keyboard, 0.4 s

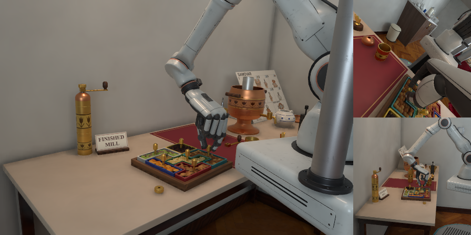R 126 335 940, -3 100 -5, 80 -1 -59, 4, tips 21 49 176, 24 84 178, 9 64 89, -14 61 79, -31 57 75. Camera 407, 1 25 97, 100 -4 0

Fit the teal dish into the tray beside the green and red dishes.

> d5 r67 s6 z16 thumb 0 -13 0 index -2 13 0 middle 0 1 5 ring 0 -1 3 little 1 -2 5
